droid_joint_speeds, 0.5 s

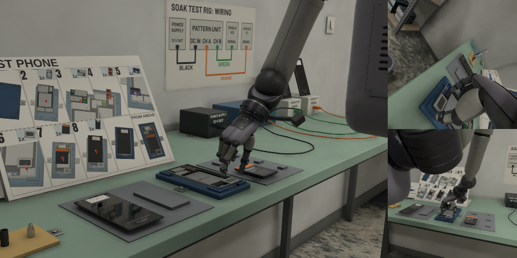R joints 129 14 9 118 -112 24 13, 407 -55 44, 16 2 -99, -5 100 1, 32, tips 12 8 105, 12 70 105, 5 36 62, -8 33 55. Torso joints 764. Base. Camera -155 598 310, 71 -68 -21, -69 -73 2

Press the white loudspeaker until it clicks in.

[0.00, 0.02, -0.12, -0.05, -0.09, 0.11, 0.02, 0.60, 0.000, 0.000, 0.000, 0.000, 0.000, 0.000, 0.000, 0.000, 0.000, 0.000, 0.000, 0.000, 0.000, 0.000, 0.000, 0.000]
